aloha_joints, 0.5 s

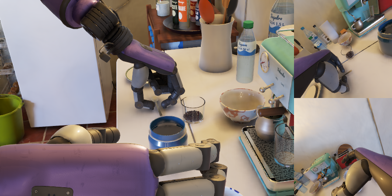R joints 67 52 -64 135 20 -67 138, 754 -126 1115, 45 78 -43, 87 -50 0, 132, tips 26 3 218, 41 161 219, 11 161 219, -17 71 116, -37 69 104. L joints 107 58 -120 108 52 -52 73, 806 456 829, -1 0 -100, -100 -9 1, 5, tips 29 -59 196, 33 -105 198, 8 -76 130, -17 -70 116, -37 -68 104. Torso joints 417. Camera 728 -545 1439, 4 87 -50, 99 -9 -7
[1.859, 1.020, -2.103, 1.886, 0.909, -0.901, 1.272, 0.03, 0.029, -0.059, 0.196, 0.033, -0.105, 0.198, 0.008, -0.076, 0.130, -0.017, -0.070, 0.116, -0.037, -0.068, 0.104, 1.168, 0.903, -1.117, 2.364, 0.351, -1.169, 2.410, 0.79, 0.026, 0.003, 0.218, 0.041, 0.161, 0.219, 0.011, 0.161, 0.219, -0.017, 0.071, 0.116, -0.037, 0.069, 0.104, 0.417]

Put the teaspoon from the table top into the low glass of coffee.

[1.839, 1.021, -2.100, 1.885, 0.878, -0.893, 1.292, 0.03, 0.029, -0.059, 0.195, 0.033, -0.105, 0.198, 0.007, -0.076, 0.130, -0.017, -0.070, 0.116, -0.036, -0.068, 0.104, 1.168, 0.904, -1.117, 2.363, 0.352, -1.167, 2.409, 0.79, 0.026, 0.002, 0.218, 0.041, 0.161, 0.219, 0.011, 0.161, 0.219, -0.017, 0.070, 0.115, -0.037, 0.069, 0.104, 0.417]
